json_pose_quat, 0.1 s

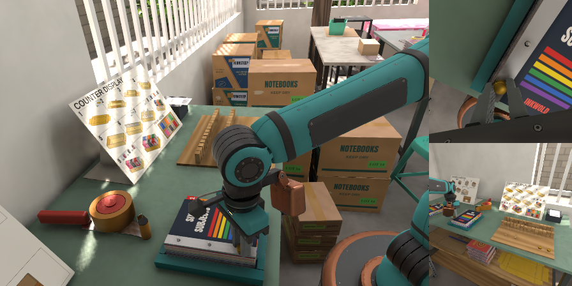R 601 82 888, -1 0 -100, 42 -91 0, 19. Base. Camera 669 472 1369, -5 -86 -51, -99 9 -5
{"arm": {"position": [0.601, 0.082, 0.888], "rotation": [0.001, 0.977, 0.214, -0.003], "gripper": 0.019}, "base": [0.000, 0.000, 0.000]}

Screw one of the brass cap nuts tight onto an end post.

{"arm": {"position": [0.601, 0.083, 0.888], "rotation": [0.000, 0.979, 0.206, -0.003], "gripper": 0.013}}
